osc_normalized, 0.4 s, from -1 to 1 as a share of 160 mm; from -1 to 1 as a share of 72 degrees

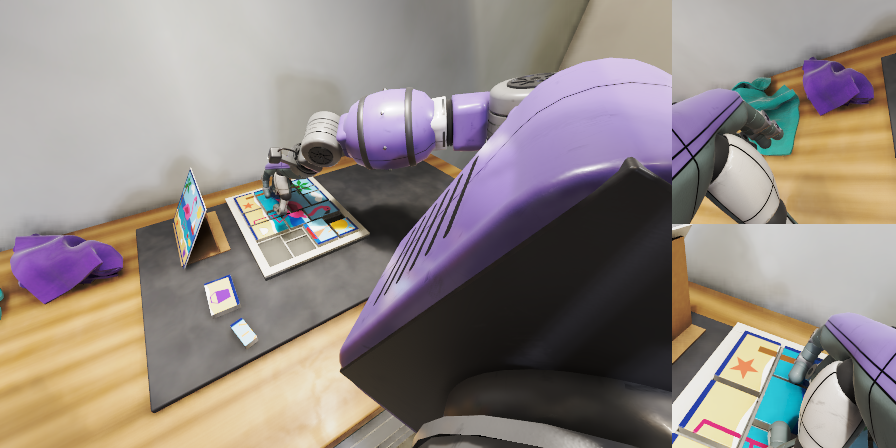R 533 -450 27, 19 28 -94, 86 -50 2, 24, tips 16 20 106, 16 74 107, 7 44 64, -11 42 57. L 484 -31 206, 0 0 -100, -100 0 0, 96, tips 15 12 123, 21 -106 124, 4 -106 125, -13 -107 122. Base. Head -61 40. Camera 158 -74 403, 38 -67 -64, -87 -49 0

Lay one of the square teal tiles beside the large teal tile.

[0.003, -0.005, -0.002, 0.000, 0.000, 0.000, 0.58, 0.000, -0.012, 0.006, 0.000, 0.008, 0.008, 0.000, 0.000, 0.000, 0.000, 0.000, 0.000, 0.000, 0.000, 0.000, 0.000, 0.000, 0.000, -1.00, 0.000, 0.000, 0.000, 0.000, 0.000, 0.000, 0.000, 0.000, 0.000, 0.000, 0.000, 0.000, 0.000, 0.000, 0.000, 0.000, 0.000]
